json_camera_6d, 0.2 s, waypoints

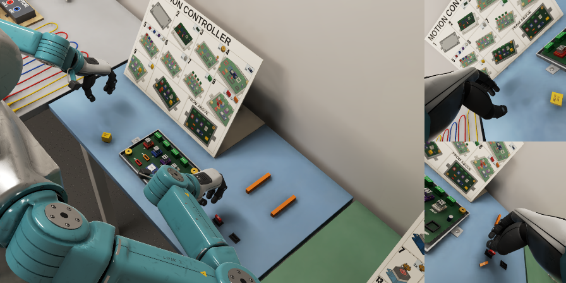R -11 136 1240, 6 58 82, 77 -55 33, 5, tips 16 37 124, 21 56 125, 4 57 125. L -306 -132 1432, -7 64 76, -74 48 -48, 36, tips 15 -21 124, 21 -72 125, 5 -72 125. Base. Camera 1917, 1 -63 -78
{"right": {"position": [-0.011, 0.136, 1.240], "rotation": [-0.640, -0.607, 0.472, 0.766, -0.548, 0.334], "gripper": 0.005, "thumb": [0.016, 0.037, 0.124], "index": [0.021, 0.056, 0.125], "middle": [0.004, 0.057, 0.125]}, "left": {"position": [-0.306, -0.132, 1.432], "rotation": [0.672, 0.597, -0.439, -0.737, 0.480, -0.476], "gripper": 0.036, "thumb": [0.015, -0.021, 0.124], "index": [0.021, -0.072, 0.125], "middle": [0.005, -0.072, 0.125]}, "base": [0.000, 0.000, 0.000]}

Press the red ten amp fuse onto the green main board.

{"right": {"position": [0.009, 0.162, 1.240], "rotation": [-0.639, -0.606, 0.473, 0.767, -0.546, 0.337], "gripper": 0.008, "thumb": [0.015, 0.036, 0.124], "index": [0.021, 0.058, 0.125], "middle": [0.004, 0.058, 0.125]}, "left": {"position": [-0.306, -0.132, 1.432], "rotation": [0.672, 0.597, -0.438, -0.737, 0.480, -0.476], "gripper": 0.036, "thumb": [0.015, -0.021, 0.125], "index": [0.021, -0.073, 0.125], "middle": [0.004, -0.072, 0.125]}, "base": [0.000, 0.000, 0.000]}
